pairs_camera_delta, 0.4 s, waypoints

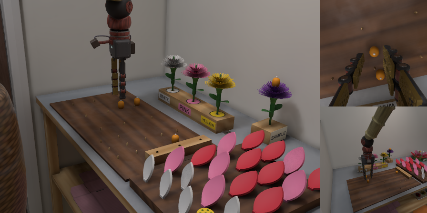R -133 -54 1245, -2 93 37, -34 -36 87, 36. Camera 489, 3 -93 -37

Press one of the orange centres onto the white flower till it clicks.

position x=-1 y=+4 z=+2 rotation rx=+0.1 ry=+0.0 rz=+0.2
